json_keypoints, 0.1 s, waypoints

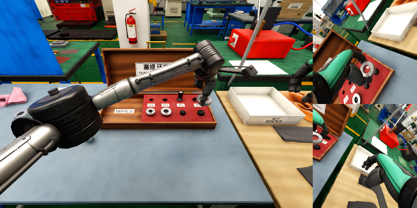R 471 -418 213, 0 1 -100, 99 -12 0, 32, tips 15 23 125, 23 70 125, 6 71 126, -10 40 66, -21 39 60. L 566 -185 120, 0 0 -100, -89 45 1, 50, tips 16 -13 124, 23 -78 125, 6 -78 125, -10 -43 56, -22 -42 50. Base. Head 0 33. Camera 151 -1 449, 75 0 -66, 0 -100 0
{"right": {"points": [471.6, -418.4, 332.5, 445.6, -414.5, 212.6, 497.2, -420.7, 212.5], "thumb": [14.8, 23.4, 124.5], "index": [23.4, 69.8, 124.9], "middle": [6.1, 70.7, 125.5], "ring": [-9.8, 40.2, 65.9], "little": [-21.4, 38.8, 59.6]}, "left": {"points": [566.0, -185.9, 240.4, 534.3, -169.7, 120.6, 596.8, -201.0, 120.2], "thumb": [16.1, -13.0, 124.4], "index": [23.5, -78.0, 125.2], "middle": [6.3, -77.9, 125.4], "ring": [-10.0, -43.4, 55.5], "little": [-22.0, -42.1, 50.5]}, "base": [0.0, 0.0, 0.000], "head": [0.001, 0.576]}

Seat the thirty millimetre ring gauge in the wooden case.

{"right": {"points": [469.9, -420.2, 332.5, 443.5, -416.5, 212.6, 495.3, -422.8, 212.4], "thumb": [14.6, 23.8, 124.0], "index": [23.4, 69.3, 124.9], "middle": [6.1, 70.7, 125.6], "ring": [-9.8, 41.2, 65.3], "little": [-21.2, 38.8, 59.7]}, "left": {"points": [567.7, -187.1, 240.4, 542.3, -174.7, 120.4, 592.8, -199.9, 120.4], "thumb": [17.3, -36.1, 120.3], "index": [22.9, -66.7, 123.7], "middle": [6.2, -65.7, 122.5], "ring": [-10.1, -43.7, 55.4], "little": [-21.6, -42.1, 50.4]}, "base": [0.5, -0.5, 0.000], "head": [0.002, 0.576]}
